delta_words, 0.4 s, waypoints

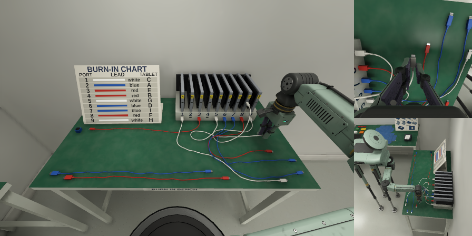R 385 472 398, 1 100 1, 8 1 -100, 12. Base. Head 0 43. Camera 1352, 0 69 73, 100 0 0

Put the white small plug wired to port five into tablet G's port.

R left 26 up 67 away 19 ccw 23 close 12 B500500500
